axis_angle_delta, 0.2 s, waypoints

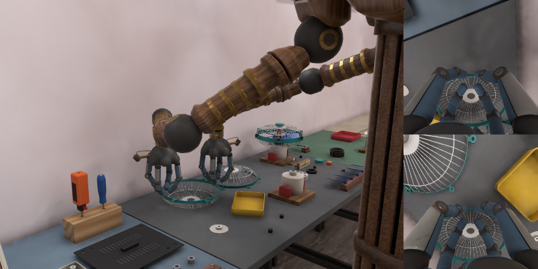R 636 242 76, 0 0 -100, -73 69 0, 32, tips 0 -26 179, 26 0 178, 0 25 179, -26 0 178. L 629 486 76, 0 0 -100, 68 73 0, 32, tips 0 26 179, 25 0 179, 0 -25 178, -25 0 178. Base. Camera -731 1031 653, 86 -45 -24, -47 -89 0

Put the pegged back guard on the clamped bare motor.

right position: -0.1 0.1 -1.9; rotation: 0.06 -0.99 0.10 0.1; gripper: 3.1; thumb: 0.0 0.0 -0.1; index: 0.0 0.0 0.0; middle: 0.0 0.0 0.0; ring: 0.0 0.0 0.0
left position: 0.0 0.0 -1.9; gripper: 3.2; thumb: 0.0 0.0 -0.1; index: 0.0 0.0 0.0; middle: 0.0 0.0 0.0; ring: 0.0 0.0 0.0
base: 0.0 0.0 0.0
